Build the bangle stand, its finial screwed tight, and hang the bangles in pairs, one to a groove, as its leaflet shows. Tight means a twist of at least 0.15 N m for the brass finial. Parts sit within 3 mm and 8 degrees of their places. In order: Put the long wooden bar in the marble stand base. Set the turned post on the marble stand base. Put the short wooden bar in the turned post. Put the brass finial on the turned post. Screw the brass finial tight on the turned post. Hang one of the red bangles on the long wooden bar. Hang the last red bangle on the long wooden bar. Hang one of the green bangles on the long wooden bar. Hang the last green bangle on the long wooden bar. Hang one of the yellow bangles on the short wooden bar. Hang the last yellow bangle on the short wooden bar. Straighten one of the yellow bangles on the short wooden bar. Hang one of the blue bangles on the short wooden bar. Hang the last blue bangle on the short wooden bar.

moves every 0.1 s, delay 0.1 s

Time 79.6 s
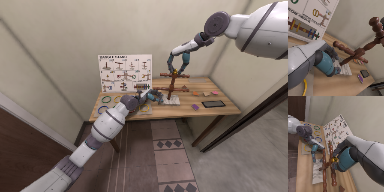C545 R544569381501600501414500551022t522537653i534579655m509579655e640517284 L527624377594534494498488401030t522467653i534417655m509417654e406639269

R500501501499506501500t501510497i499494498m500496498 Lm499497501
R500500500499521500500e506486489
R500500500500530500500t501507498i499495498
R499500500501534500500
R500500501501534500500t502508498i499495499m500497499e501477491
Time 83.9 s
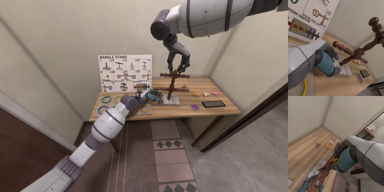C545 R544569381500600499597500523029t521533653i534582655m509582654e599483304 L528624377594534494498488401030t522467653i534417655m509416655e406639269

R502501500501448501500
R501500500501448502500e550514468
R501501500500449502500
R501500500501452502500e542520470
R502501500501455502500 Lm499498501
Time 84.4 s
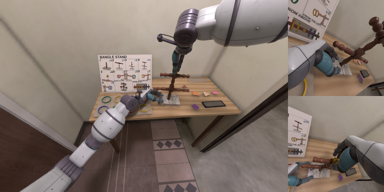C545 R544569381501600499536501593029t521533653i534582655m509582654e625491289 L527624377594534494498488401030t522467653i534417655m509416655e406639269

R502500501501459502500e529520478
R502500502500463502500
R501500502500465502500
R501501502500466502500e512518494
R501501502500467502500e509525500 Lm498498501
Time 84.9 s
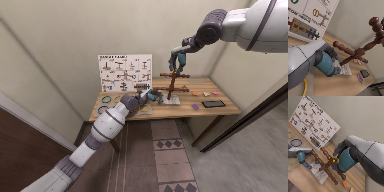C545 R544569381501600500463500593029t521533653i534582655m509582654e638500280 L527624377594534494498488401030t522467653i534417655m509417655e406639269

R501501502500468501500e508536505
R502502501499467501500t500503500i500496500m500497500
R502502502499465501500t500505500i500494500m500496500
R500501502499471501500m500496500e492517515
R499501501499485501500t500501500i500499500m499500500 Lm499497501
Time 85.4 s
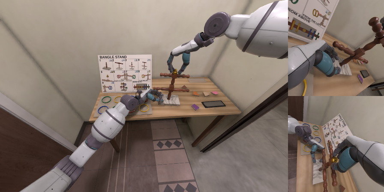C545 R544569381501600501415500553024t521536653i534579655m509580654e640515283 L527624377594534494498488401030t522467653i534417655m509417655e406639269

R500500501499502500500t501506498i499497499m500498499
R501501500499519500500t502512497i499494498m500495498
R500500500500529500500t501508498i499496499m500497499e506482487 Lm500497501
R500500500500532500500t501508498i499495498m500497499
R499500501501533500500t501508498i499494498e500476491
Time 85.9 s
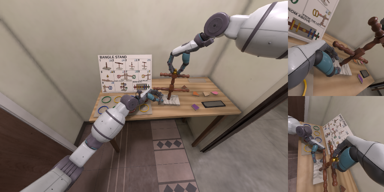C545 R544569381501600500422501562017t521540652i533577655m509577653e640513282 L527624377594534494498488401030t522467653i534417655m509417654e406639269

R499500501501533500500t502510498i499493498m500497499
R499500501501534500500t502511497m500496499e496487500
R500500501501535500500e495502507
R499501501501537499500t503512497i499492498m499495498
R499501501500540499500t502510498
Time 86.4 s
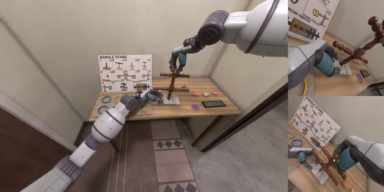C545 R544569381500600500474500596016t520541652i533577655m509577654e639506281 L528624377594534494498488401030t522467653i534417655m509417654e406639269

R499500501500543499500t502509498m500496499
R499500502500545499500t502508498i499494498e466482528
R499500502500546498500t502507498i499495499m500498500
R499500502500546498500t502506499i499496499e458486532 Lm499497501
R499501502500547498500t502505499m500499499
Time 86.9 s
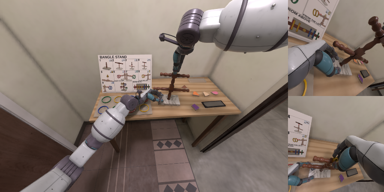C545 R544569381498600500551501586016t520540653i534577655m509576654e626500293 L527624377594534494498488401030t522467653i534417655m509417654e406639269

R499501501500547498500t502504499i500497499e456492530
R499501501499546498500t502503499e453483525
R499501502499546498500m500500501e451478521
R499501502499546498500t502504499i499497499m500499500e451477517 Lm498497501
R499500502499546499500t502507499i499496499e453477513
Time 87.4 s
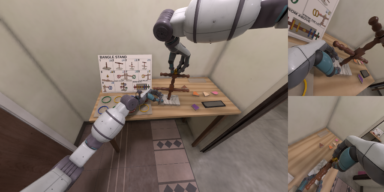C545 R544570381499600501599501516017t521539653i534576655m509576653e604493306 L528625377594534494498488401030t522467653i534417655m509417654e406639269

R500500502499542499500m500498499e462487511
R500500502499536499500e473496509 Lm499498501
R501501501499524499500t501502499i500498499m500499499e483498506
R501500501499510500500t500499500i500500499m500501500
R500500501t500499500i500501500
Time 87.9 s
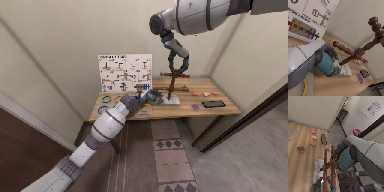C545 R544569381500600501586500449017t521539653i534577655m509577654e587486311 L528624377594534494498488401030t522467653i534417655m509417654e406639269

Rt500499500m500501500
Rt500499500i500501500m500501500
Rt500497500i500502500m500502500
Rt500496500i500504500m500504500
Rt500497500
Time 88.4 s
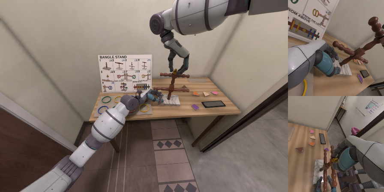C545 R544569381500600500585500448022t520536653i534579654m509579654e587486311 L528624377594534494498488401030t522467653i534417655m509417654e406639269

Lm500498501
Ri500502500
Rt501500500
Rt501499500m500501501
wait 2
R500501501500485500500
R500501500500469500500e511489490
